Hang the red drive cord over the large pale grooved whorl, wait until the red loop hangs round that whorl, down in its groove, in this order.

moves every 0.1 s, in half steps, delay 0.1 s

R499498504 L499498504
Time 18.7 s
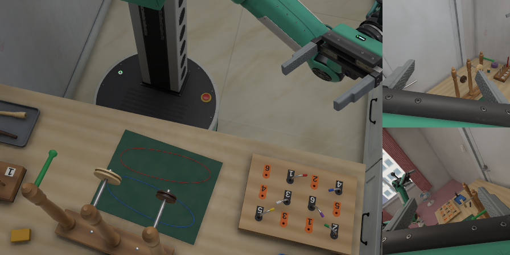C565 R388651348584509447448538424110e337731414 L546655333420507440446536576110e590735402

L495504505500500498500
L489512505501500496500
L477530507502502489500
L463548510502502483500
L453568511505504476500
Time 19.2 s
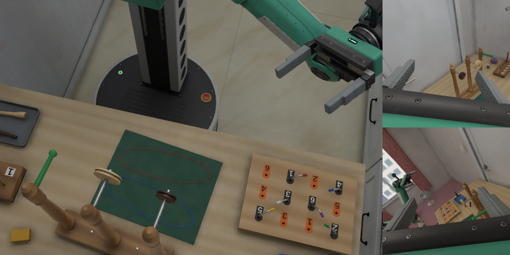C565 R388651348584509447448538424110e337731414 L542661334420514441450539577110e589738404

L445582512507504470500
L443588511507506466500
L445588511506506464500
L446586508508506463500
L446586508508504463500
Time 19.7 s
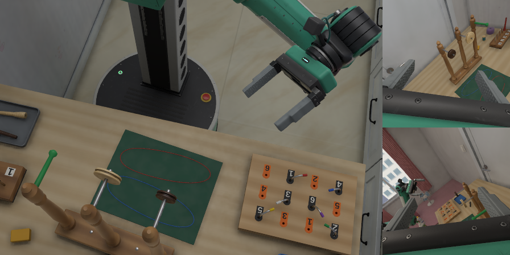C565 R388651348584509447448538424110e337731414 L528684335426541447466546582110e591739410

L448584508508504461500
L451582509508506461500
L453582509508506463500
L453580509508506463500
L451580509508506463500
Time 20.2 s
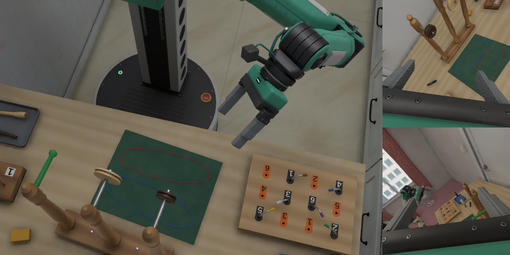C565 R388651348584509447448538424110e337731414 L514707337442567454487548587110e597730411

L451578511508504463460
L458568514507504468460
L466552514504504474460
L474544512503504479460
L476544512503502479460e493460452
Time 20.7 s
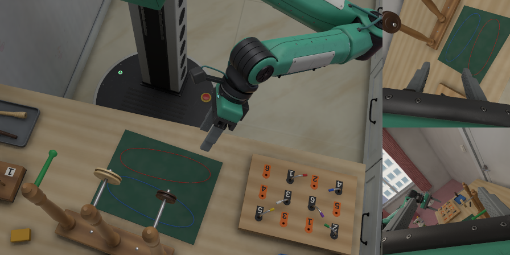C565 R388651348584509447448538424110e337731414 L504725339462583460504545589037e603708403

L473552514505502478500e464530443
L465562516507504476500e446566434
L460570522505504476500e437574441
L457574526503504477500e435576449
L456578533506504480500
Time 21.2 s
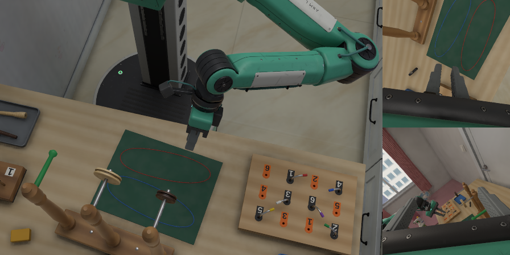C565 R388651348584509447448538424110e337731413 L495742344480591465516539591018e591721388

L459580534511502483500
L463582535515500486500
L465586537518500488500
L470584538518500490500
L474586539521500491500
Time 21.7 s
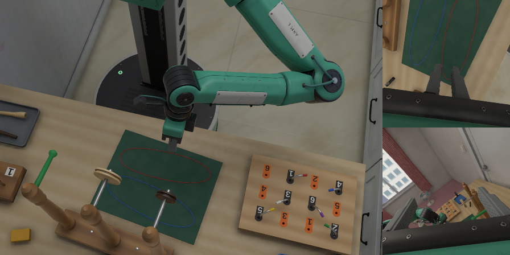C565 R388651348584509447448538424110e337731414 L485765353491597478521524595018e577738384

L481580533521500491500
L488574527521500493500e472536513
L493558522519500494500
L496548519517500494500
L499532513513500495500
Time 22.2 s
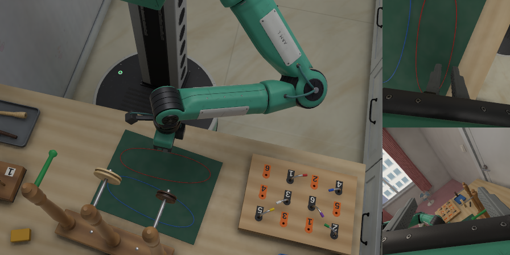C565 R388651349584509447448538424110e337731414 L482784359499600496522504597018e571746387

L499520506507500496500
L501508504504500499500
hold
hold
hold
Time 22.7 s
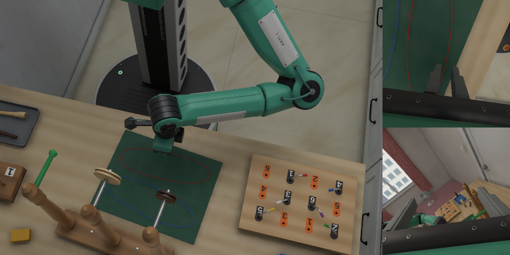C565 R388651349584509447448538424110e337731414 L482786360500600500522500598018e570747387

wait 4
L500516502
L500534502
L500540502
L500534502
L500526502
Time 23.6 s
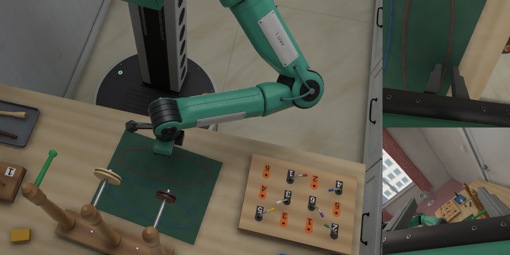C565 R388651349584509447448538424110e337731414 L482793360500600500522500598018e570748389

L500520502
L500512502
L500506502
L500506502
hold
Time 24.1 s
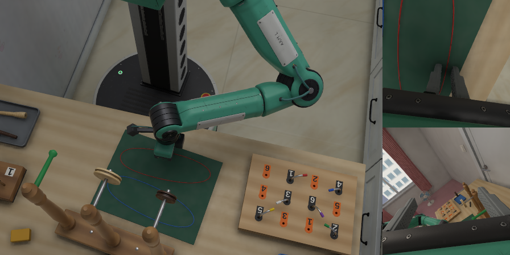C565 R388651349584509447448538424110e337731414 L482797360500600500522500598018e570748390

hold
L500504502500500500482
L500502502
hold
R500498502 L500500500
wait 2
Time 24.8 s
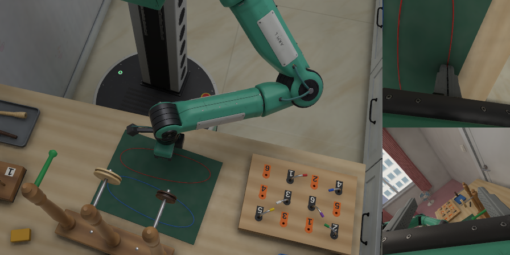C565 R388651349584509447448538424110e337731414 L482797360500600500522500598000e570748389

L500492502
L500482502
L500464500498496500500
L500446502496492501500
L500428502493486504500
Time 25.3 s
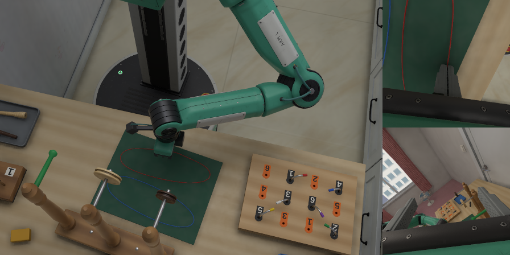C565 R388651348584509447448538424110e337731414 L482790360500600499519501598000e570747388

L500414502491480504500e508468472
L498404500489476507500e511452457
L496400499487472507500e512436446
L493398497488470509500e506438445
L490398494488470509500e500436445
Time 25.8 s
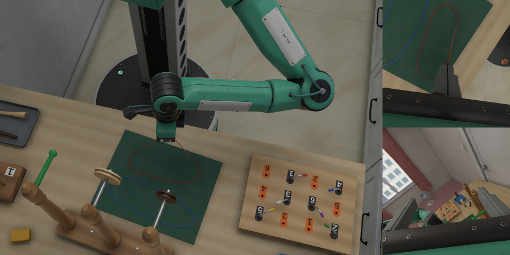C565 R388651348584509447448538424110e337731414 L481765359495599487496513599000e573734377

L484398491488470511500e492430440
L478398485486468511500e485420436
L471400480489468513500e479418435
L466400475489470513500e467414436
L460400470491470512500e465412438
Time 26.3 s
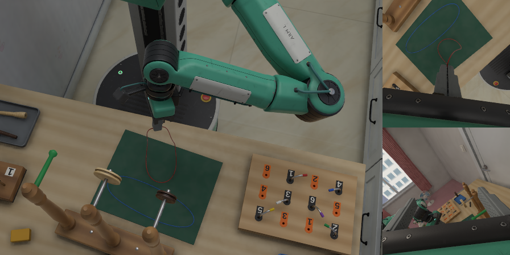C565 R388651348584509447448538424110e337731414 L475738354490596473466522592000e568713361

L456408467493470514500e463408447
L451416464495472513500e456410453
L448424463497472513500e454422459
L448432461499470513500e453434466
L448442461501472512500e451442472
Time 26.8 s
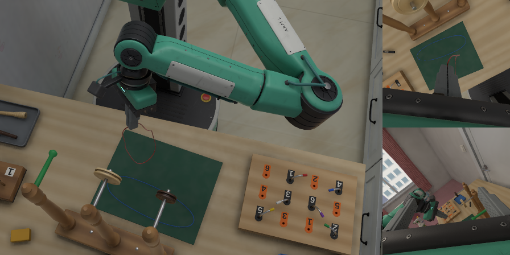C565 R388651348584509447448538424110e337731413 L462717344487593466440520578000e557691349

L448452461501472512500e451450476
L450460462503472512500e450468479
L453470464503470512500e450480481
L456478469502470510500e453490482
L461486472502472510500e460498487
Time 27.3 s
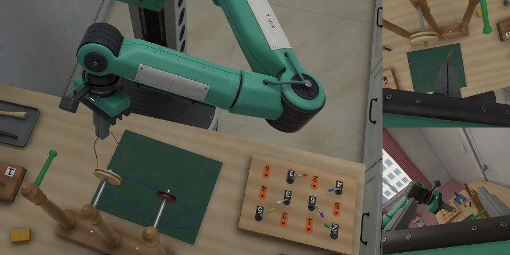C565 R388651348584509447448538424110e336731413 L449707333488593465420511559000e544682343

L468494477503472512500
L475498481503474512500
L480498484502476510500
L485498489502480508500
L490498494501486506500
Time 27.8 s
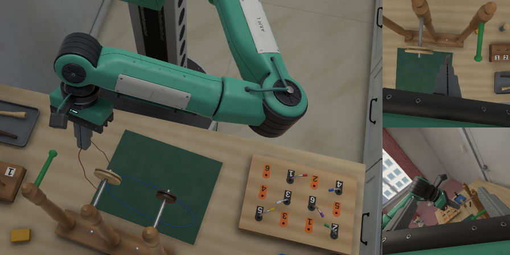C565 R388651348584509447448538424110e337731414 L442707328487593465408502539000e537683341

L496498499501490504500
L498498500500494502500
hold
hold
hold
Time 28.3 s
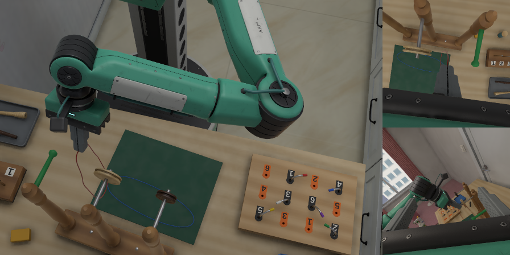C565 R388651348584509447448538424110e337731414 L441707327487593465406500534000e536683341

hold
hold
L503498503
hold
hold
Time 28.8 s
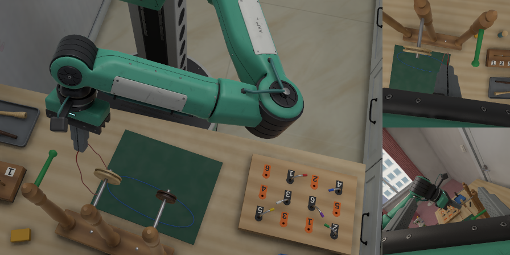C565 R388651348584509447448538424110e337731414 L441707327487593465406500534000e537683341

hold
hold
hold
hold
hold
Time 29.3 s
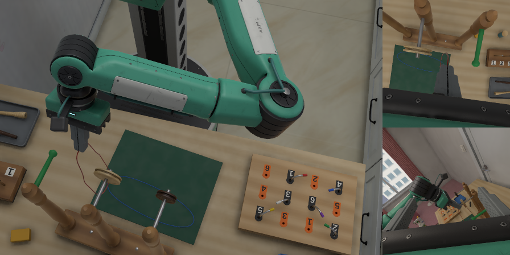C565 R388651348584509447448538424110e337731414 L441707328487593465406500534000e537683341

hold
hold
hold
hold
hold
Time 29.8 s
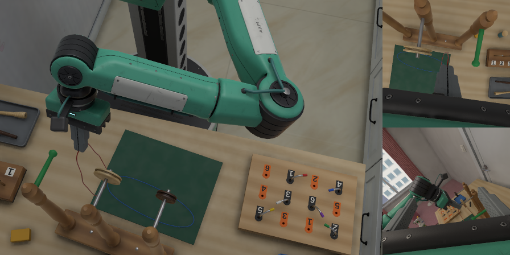C565 R388651348584509447448538424110e337731414 L441707328487593465406500534000e537683341

hold
hold
hold
hold
L504498501
L510498500
